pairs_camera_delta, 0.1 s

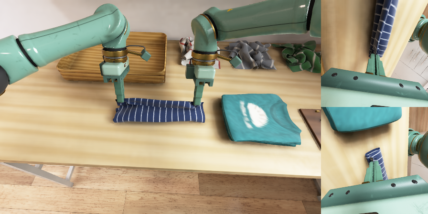R 117 -21 505, -2 85 52, -5 52 -85, 2. L -128 -30 507, -2 86 52, -5 51 -86, 2. Base. Head 3 54. Camera 1238, 0 -58 -81

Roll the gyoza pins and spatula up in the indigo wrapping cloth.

R: position x=+0 y=-1 z=+10 rotation rx=-1.6 ry=+0.0 rz=+0.0 grip=-2 | L: position x=+0 y=+2 z=+13 rotation rx=-1.2 ry=+0.0 rz=+0.0 grip=-2 | base forward=+0 left=+0 turn_left=+0.0
